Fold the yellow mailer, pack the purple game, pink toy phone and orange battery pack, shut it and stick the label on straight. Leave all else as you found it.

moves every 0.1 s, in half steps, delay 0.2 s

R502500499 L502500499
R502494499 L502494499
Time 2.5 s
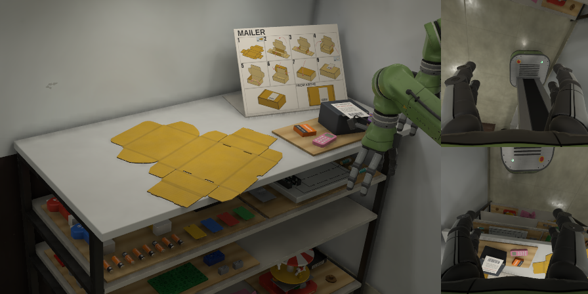C527 R649667631500600500433500426126t518426647i518574647m482574647r482426647e714632599 L605681572500600500567500574126t518574647i518426647m482426647r482574647e656637518

R502482499e500482500 L500482500e500482500
R502466499e500468500 L502466499e500468500
R500452500e498456501 L502452499e500458500
R502450499e500452500 L501450497e500454500
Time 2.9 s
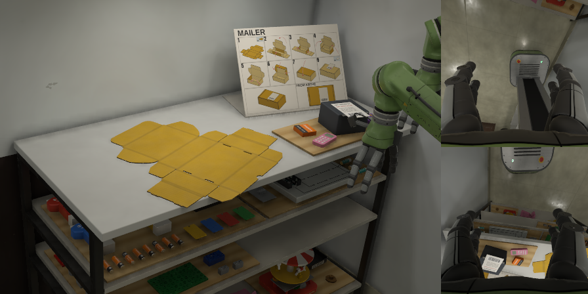C527 R649661631500600499433500426126t518426647i518574647m482574647r482426647e714628599 L605675572500600500567500574126t518574647i518426647m482426647r482574647e656633518

R502450499e500452500 L499450498e500452500
R502456499e500456500 L502456499e500456500
R501460497e500460500 L502460499e500460500
R501460497e500460500 L502460499e500460500
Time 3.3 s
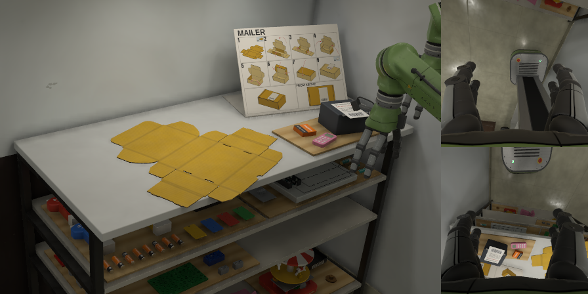C527 R649651631500600499433500426126t518426647i518574647m482574647r482426647e714617599 L605665572500600500567500574126t518574647i518426647m482426647r482574647e656623518

R502462499e500462500 L500462500e500462500
R502474499e502472499 L502474499e501468497
L502488499
Re500496500 Le501496497
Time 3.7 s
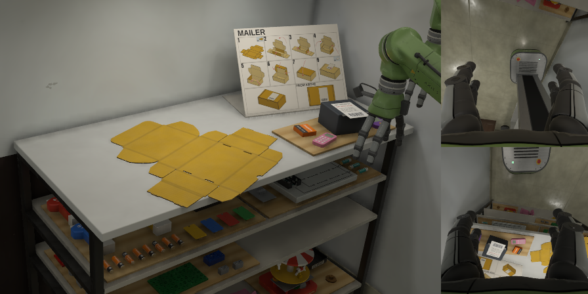C527 R650645631500600499433500426126t518426647i518574647m482574647r482426647e714610599 L605659572500600500567500574126t518574647i518426647m482426647r482574647e656615518

R500498500
hold
R502498499
hold
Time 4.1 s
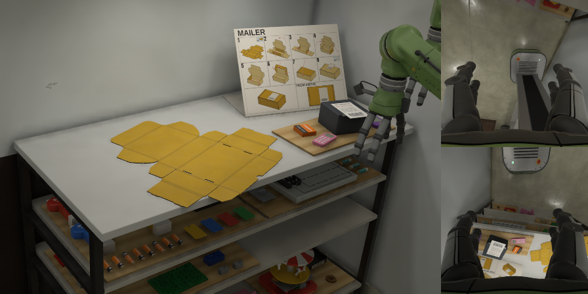C527 R649645631500600499433500426126t518426647i518574647m482574647r482426647e714609599 L605658572500600500567500574126t518574647i518426647m482426647r482574647e656615518

B501505499
B502513497
B503521494
B504528492
B506536490
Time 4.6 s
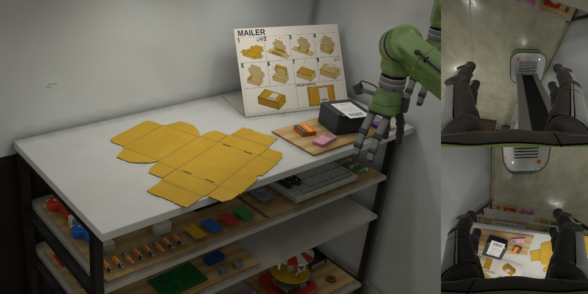C527 R648645630500600499432499426126t518426647i518574647m482574647r482426647e710609596 L603658571500600500568500574126t518574647i518426647m482426647r482574647e652615515

B507544488
B507549487
B508553486
B509557485
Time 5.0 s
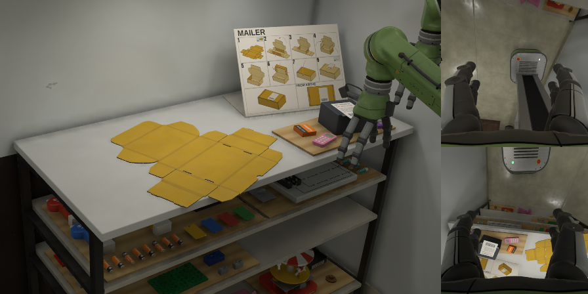C527 R635644619500600499430499429126t518426647i518574647m482574647r482426647e698609584 L588658561500600500570500571126t518574647i518426647m482426647r482574647e637615506

L499500498 B510560484
B510562483
B510562483
B509561483
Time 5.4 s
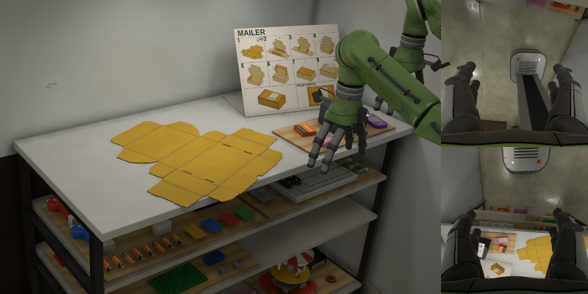C527 R620644607500600499427499432126t518426647i518574647m482574647r482426647e679609567 L571658552500600500573500568126t518574647i518426647m482426647r482574647e614615492

B509559484
B509556485
B508552486
B507548487
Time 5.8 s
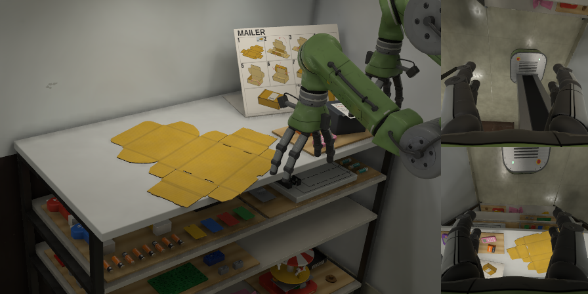C527 R602644594500600500423500436126t518426647i518574647m482574647r482426647e659609552 L549658541500600500577500564126t518574647i518426647m482426647r482574647e591615480

B507541489
B506534491
B504527493
B503520494
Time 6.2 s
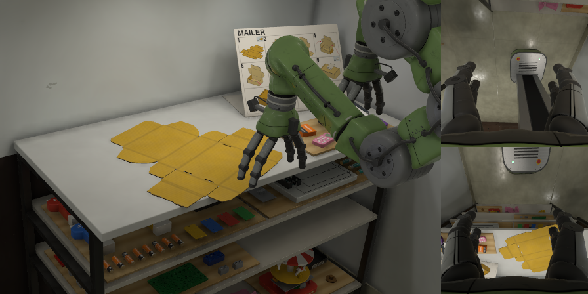C527 R588644585500600500421500439126t518426647i518574647m482574647r482426647e645609542 L533658534501600500579500561126t518574647i518426647m482426647r482574647e574615472

B502511497
hold
hold
R517506532511492495500t500502500i500499500m500499500r500501500 L479502498499500512500t500498500i500502500m500502500r500498500
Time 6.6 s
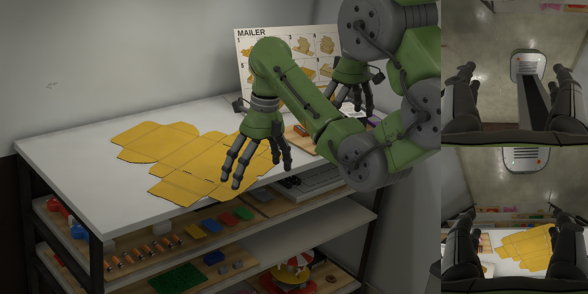C527 R583644582500600500420500440126t518426647i518574647m482574647r482426647e640609539 L528658532501600500580500560126t518574647i518426647m482426647r482574647e569615470

R526514561523482487500t500507500i500493500m500493500r500507500e491520509 L449506495497500523500t500493500i500507500m500507500r500493500e499504503
R529518573527478481500t500512500i500488500m500488500r500512500 L433508493498498529500t500488500i500512500m500512500r500488500
R531518576528478479500t500511500i500489500m500489500r500511500 L427510494498498529500t500489500i500511500m500511500r500489500
R536518583527478477500t500508499i500490499m500490499r500510499 L423512496499500531500t500492500i500511500m500511500r500489500
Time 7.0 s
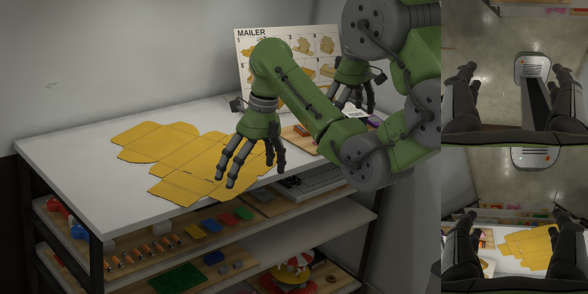C527 R588647593507599512427514433116t518434647i518566647m482566647r482434647e639612540 L519660532487599498579512561117t518566647i518434647m482434647r482566647e569616470

R542518586526480475500t500506500i500489500m500489500r500511500 L425516495499500531500t500494500i500511500m500511500r500489500
R546516587525480473500t500505500i500489500m500489500r500511500 L426516497499498531500t500495500i500511500m500511500r500489500
R548516586522480472500t500506500i500488500m500488500r500512500 L425516499497498532500t500495500i500511500m500511500r500489500
R550516585522480470500t500507500i500489500m500489500r500511500 L421516501497500532500t500493500i500511500m500511500r500489500
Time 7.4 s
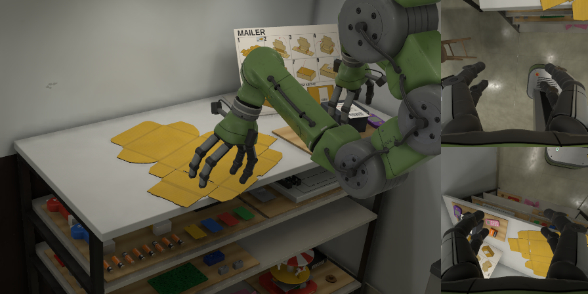C527 R597651612522592532444538427093t518444647i518553647m482553647r482447647e637617542 L501663531466594497574529561093t518556647i518448647m482448647r482552647e568621472

R552514584521480468500t500508500i500488500m500488500r500511500 L419518500497500532500t500492500i500511500m500511500r500489500
R553512581518482467500t500508500i500488500m500488500r500512500 L418518503499500531500t500491500i500512500m500512500r500488500
R554510579515482466500t500509500i500488500m500488500r500512500 L417516505499502531500t500491500i500512500m500512500r500488500
R554510574515482465500t500509500i500488500m500488500r500512500 L418516509499504531500t500491500i500512500m500512500r500488500
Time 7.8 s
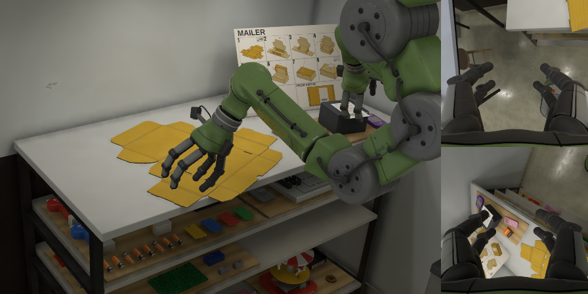C527 R607654629534582546462556426073t518452647i518540647m482540647r482459647e635621545 L485667531448585494566544560073t518548647i518459647m482459647r482541647e565626476

R555508572513480466500t500509500i500488500m500488500r500512500 L420512513499504531500t500492500i500512500m500512500r500488500
R554504570510480465500t500512500i500487500m500487500r500513500 L421508514500506529500t500489500i500513500m500513500r500487500
R553502568509482463500t500512500i500494500m500494500r500506500 L421506519500508529500t500488500i500506500m500506500r500494500
R551500562507482464500t500512500i500494500m500494500r500506500 L423502524501510530500t500487500i500506500m500506500r500494500
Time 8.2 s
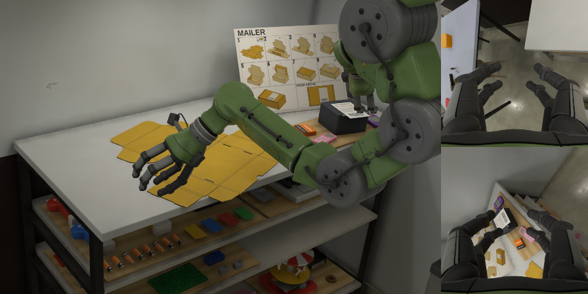C527 R619656646546568557489569428047t518463647i518526647m482526647r482474647e635624549 L466670533431572494556559558048t518537647i518473647m482473647r482527647e561630481

R548500557506480464500t500512500e501500513 L425498528503512530500t500487500
R545498554504480465500t500506499i500489497m500489497r500511497e502502510 L431494532504514529500t500494498i500512497m500512497r500488497e487504510
R541496551504480465500t500502500i500499500m500499500r500502500 L437488536504516527500t500498500i500502500m500502500r500498500
R537494547503480463500t500503499i500497499m500497499r500503499 L447482538505518526500t500498500i500499500m500499500r500501500
